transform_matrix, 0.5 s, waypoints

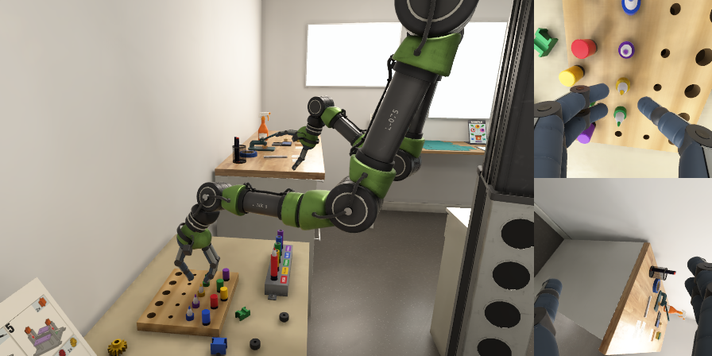R 569 -374 320, 80 -25 -54, 52 -16 84, 126, tips 0 -75 146, 12 74 147, -12 74 147. L 581 225 85, -6 -2 -100, 95 32 -7, 30, tips 0 24 145, 12 -23 147, -12 -23 146. Base. Camera 73 888 594, 40 -87 -28, -91 -42 0
right matrix: 0.297 0.520 0.801 0.569 0.955 -0.163 -0.248 -0.374 0.002 0.839 -0.545 0.320; gripper: 0.126; thumb: 0.000 -0.075 0.146; index: 0.012 0.074 0.147; middle: -0.012 0.074 0.147
left matrix: -0.319 0.946 -0.062 0.581 0.948 0.318 -0.021 0.225 -0.001 -0.066 -0.998 0.085; gripper: 0.030; thumb: 0.000 0.024 0.145; index: 0.012 -0.023 0.147; middle: -0.012 -0.023 0.146
base: 0.000 0.000 0.000

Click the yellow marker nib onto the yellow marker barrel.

right matrix: 0.297 0.519 0.801 0.569 0.955 -0.163 -0.248 -0.374 0.002 0.839 -0.544 0.320
left matrix: -0.318 0.946 -0.061 0.581 0.948 0.317 -0.020 0.225 0.000 -0.065 -0.998 0.055; gripper: 0.019; thumb: 0.000 0.019 0.145; index: 0.012 -0.018 0.147; middle: -0.012 -0.018 0.146
